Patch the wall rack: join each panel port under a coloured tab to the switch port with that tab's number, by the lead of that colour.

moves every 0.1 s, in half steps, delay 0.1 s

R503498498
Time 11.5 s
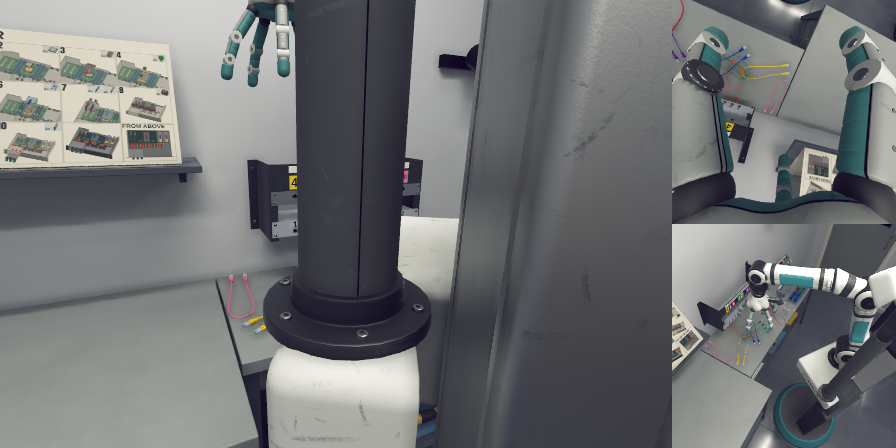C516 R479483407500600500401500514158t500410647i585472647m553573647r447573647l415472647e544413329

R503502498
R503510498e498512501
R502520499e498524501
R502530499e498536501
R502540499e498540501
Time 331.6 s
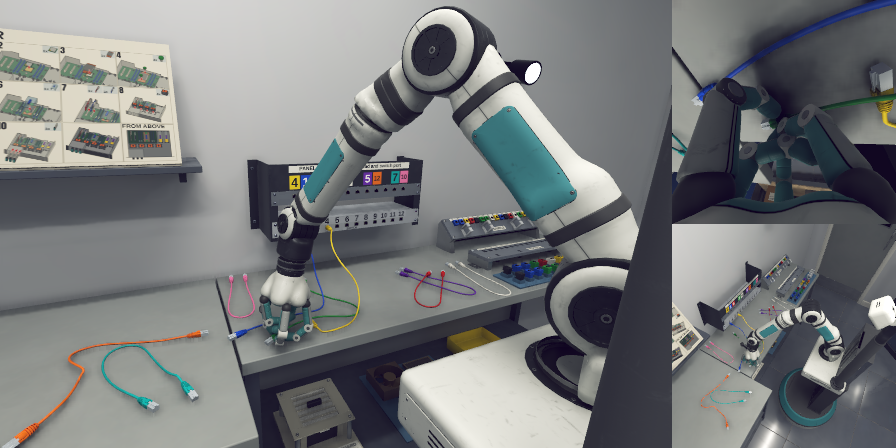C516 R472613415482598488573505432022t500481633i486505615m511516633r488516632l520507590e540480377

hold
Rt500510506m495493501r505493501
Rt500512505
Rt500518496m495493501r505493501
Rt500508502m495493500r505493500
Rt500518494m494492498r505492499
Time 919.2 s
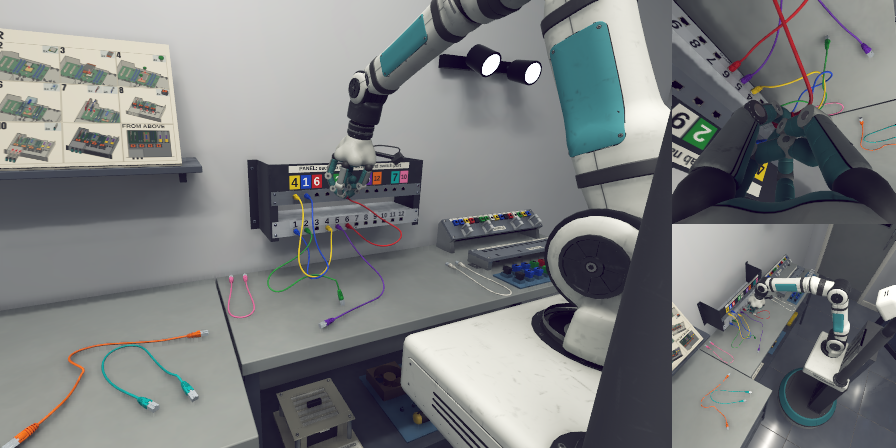C516 R509544466485596524411497455007t500499640i486505614m505513639r491517642l521507589e568453368

R459504540508470494500
R464504536508474497500
R471506532506480498500
R480508528503488498500
R488510525502494499500
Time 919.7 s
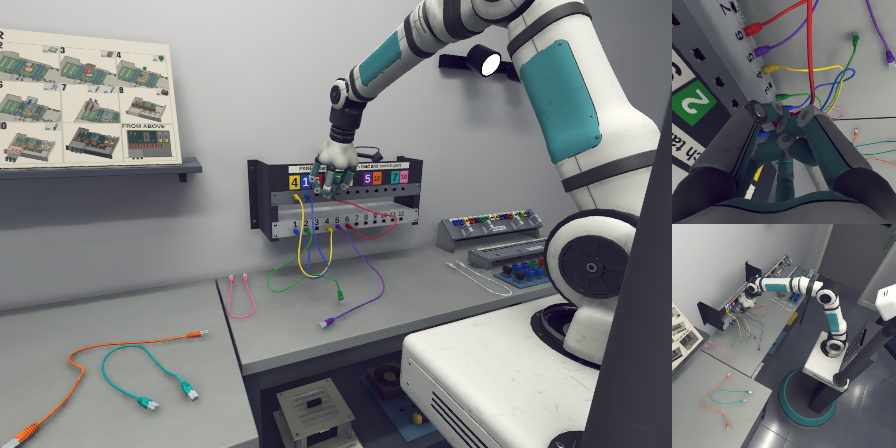C516 R498547477484595526425505434007t500498640i486505614m505513639r491517642l521507589e561458377

R493508519
R497504514501500502500
R498502508
R500502507
R501500504
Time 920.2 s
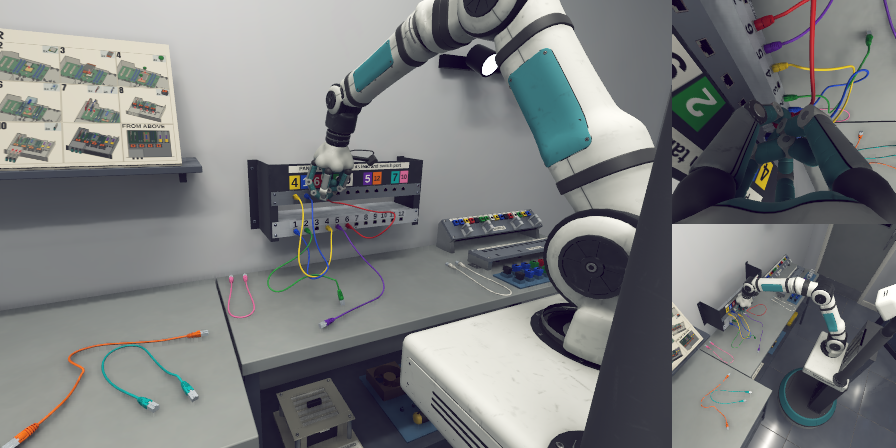C516 R496549481484595526426506433007t500499640i486505614m505513639r491517642l521507589e558461382

hold
hold
hold
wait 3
R502496499
hold
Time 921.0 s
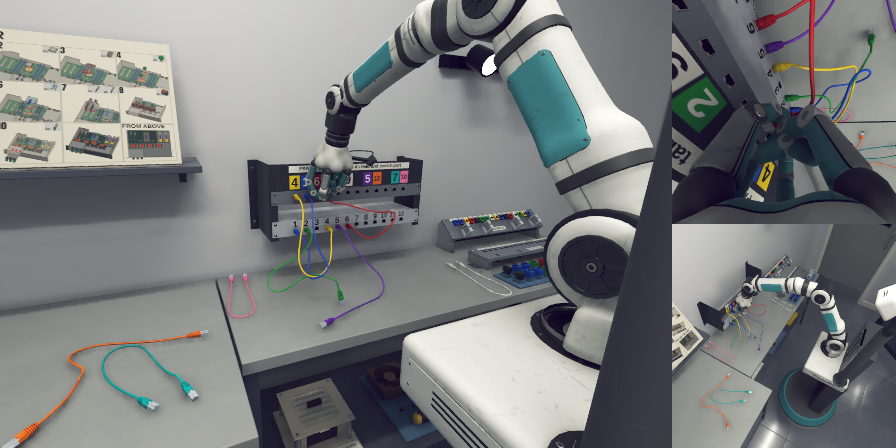C516 R496549482484595526426506433007t500498640i486505614m505513639r491517642l521507589e558462382

R502498499
hold
hold
R501498502499500503500
R501500504499502506500
R500500507498502508500
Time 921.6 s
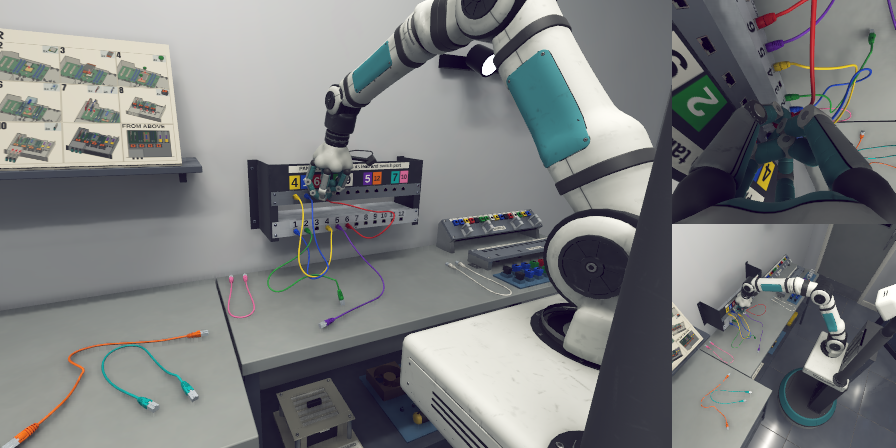C516 R495549482483595526426505433007t500499640i486505614m505513639r491517642l521507589e558462383

R500500507498502508500
R501500504499500506500
R501500504
R501498504
hold
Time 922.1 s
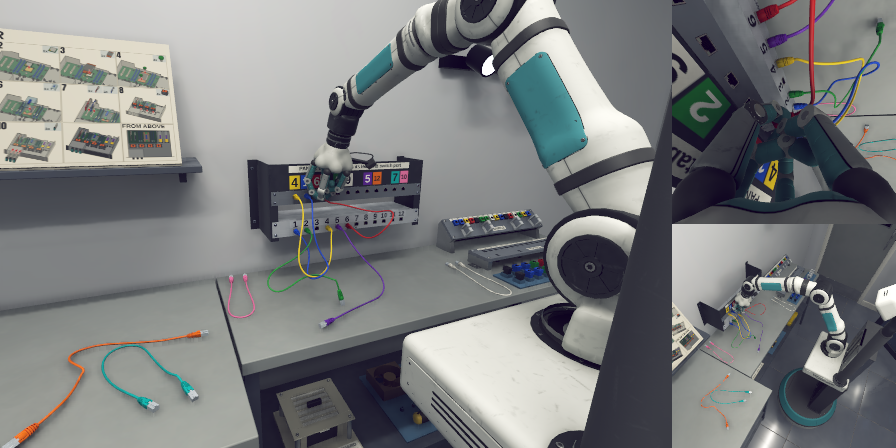C516 R494550484478594525425500433007t500498640i486505614m505513639r491517642l521507589e558462384

R504498502
R504500502
R504500502
R506500501
R507502503
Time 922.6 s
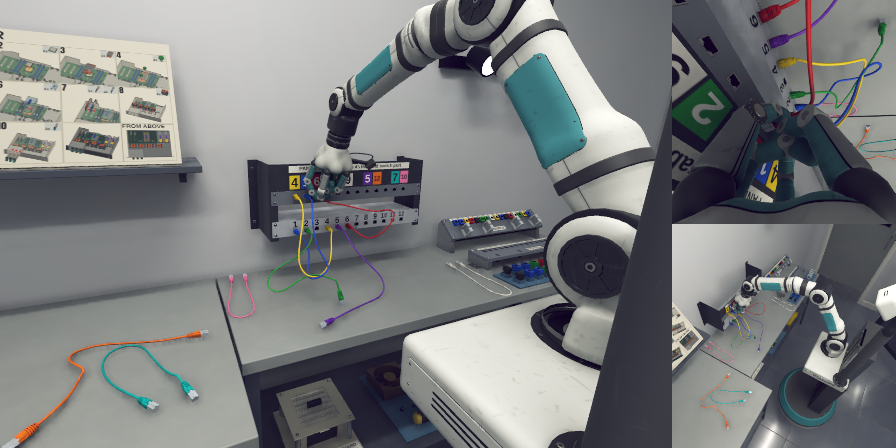C516 R494550485478594525425501433007t500499640i486505614m505513639r491517642l521507589e558463385

R507500503
R508500502
hold
R507498500
R506498501500502500500
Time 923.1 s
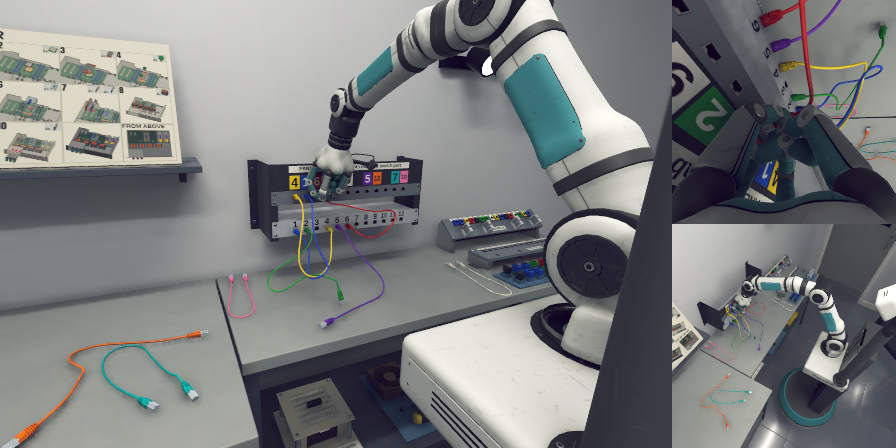C516 R495551485478594525425501433007t500499640i486505614m505513639r492518642l521507589e558463385

R503498501500506500500
R500498500500506500500
R500498500500508500500
R500498500500508500500
R500498500500508500500
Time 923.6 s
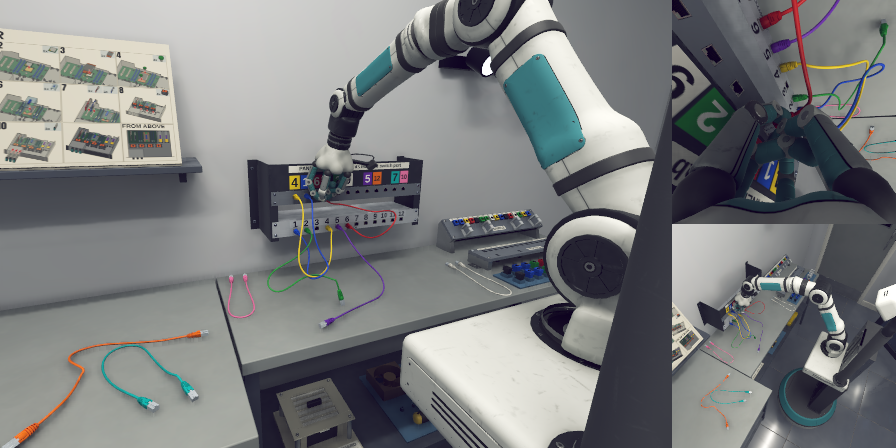C516 R495551486479594526423501436007t500499640i486505614m506512639r492518642l521507589e558463385

R500498500500508500500
R499498498500510500500
R497498499501510502500
R497498499501510502500
R497496499500508500500
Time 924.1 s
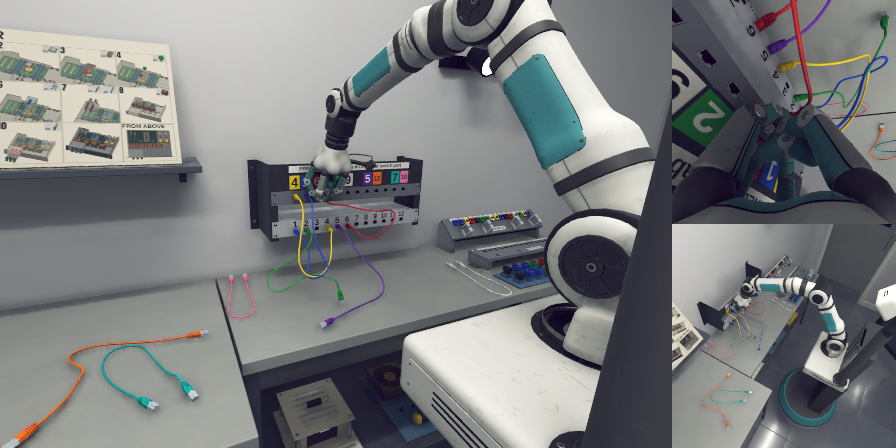C516 R495551485482595527418501442007t500499640i486505614m506512639r492518642l521507589e557463385

R497496499500508500500
R497498499501508502500
R498498501501506502500
hold
hold
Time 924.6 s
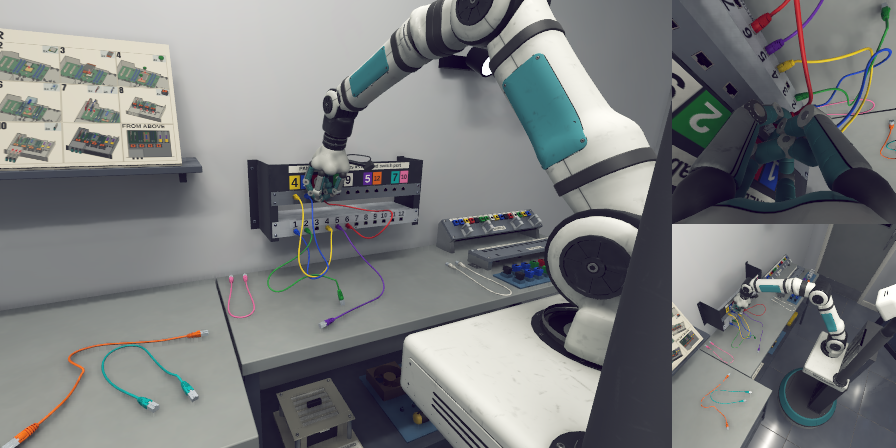C516 R494551485484594529414501449007t500500640i486505614m506513639r492518642l521507589e557463384

hold
hold
R498496501500504500500
R496496501500506500500
R493496500499508503500
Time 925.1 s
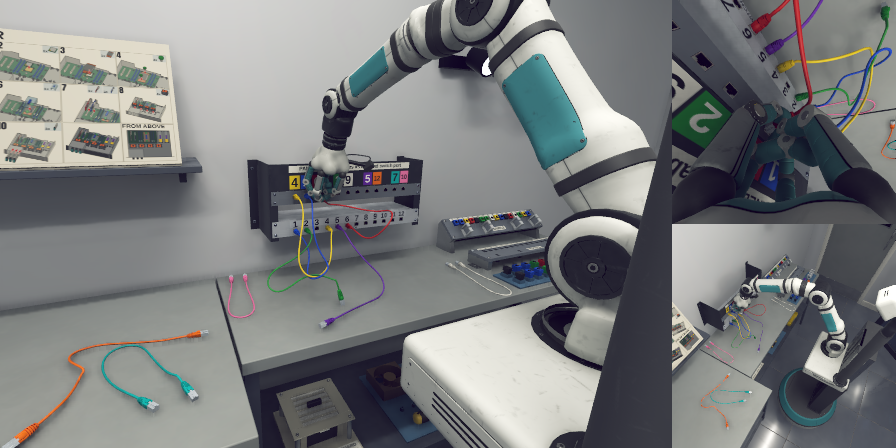C516 R494551485485595529413501450007t500499640i486505614m506512639r492518642l521507589e556463384

R494494502501508502500
R494494502502506503500
R494494502504504502500
R495492503505502504500
R495490503507500503500
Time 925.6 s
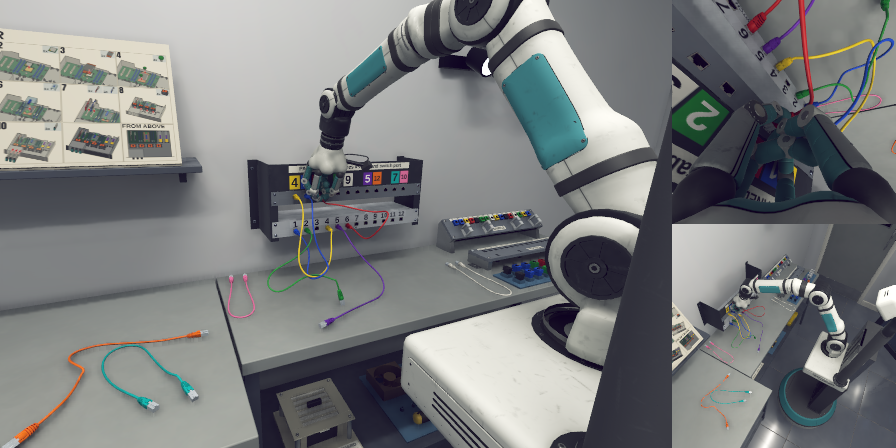C516 R493550484486594530411501455007t500499640i486505614m506512639r492517642l521507589e556463384

R495490503508500504500
R494488502508500504500
R495488503508498504500
R496486505509498506500r503488494
R497486507511500505500t500511491
